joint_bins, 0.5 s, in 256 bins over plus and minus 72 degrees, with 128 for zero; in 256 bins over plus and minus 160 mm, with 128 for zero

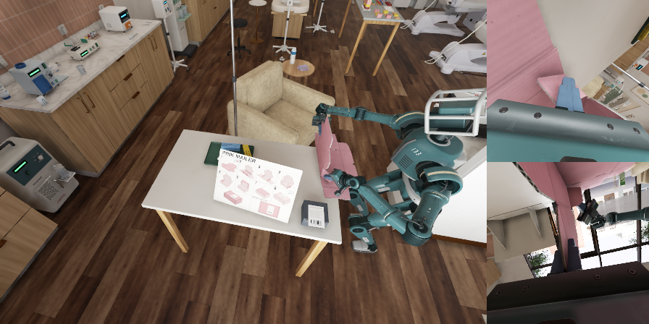R joints 63 40 -48 72 -43 74 -69, 552 -127 992, -1 99 -17, -100 -1 4, 3. L joints 91 61 -98 118 -106 35 -53, 506 135 896, 52 -56 -65, 66 -22 72, 0. Torso joints 287. Base. Camera 826 972 1929, 13 -63 -76, -98 -20 0

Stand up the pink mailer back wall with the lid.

128 128 128 128 128 128 128 0 135 116 122 126 128 129 72 0 128 128 128 128
